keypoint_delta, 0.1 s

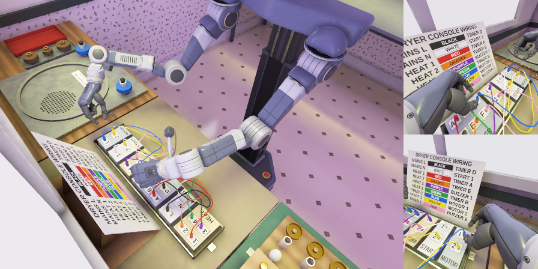R -340 778 681, 37 85 -38, -67 -4 -74, 10, tips 15 29 125, 15 65 125, 6 44 74, -10 40 66, -22 39 60. L -147 776 466, -22 84 50, 94 3 35, 11, tips 15 -28 124, 15 -65 125, 6 -43 74, -10 -40 66, -22 -39 60. Base. Camera 920, 5 78 63, 100 -7 0

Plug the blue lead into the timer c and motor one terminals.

R537468510489506506495507512t500500500i500499500m500500500r500500500l500500500 L527468529499507486508508488t500500500i500500500m500500500r500501500l500500500 B500500500
